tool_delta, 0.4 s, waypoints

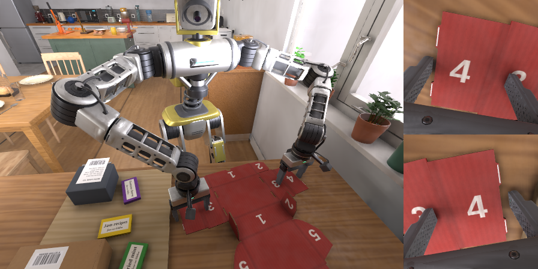R -29 549 329, 5 100 2, -94 5 -35, 91. L 344 549 470, -4 100 -2, -93 -5 -36, 91. Base. Camera 564, 0 59 81, 100 -1 0

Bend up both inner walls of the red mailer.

R499491498502500500499 L499508498498500500499 B500500500
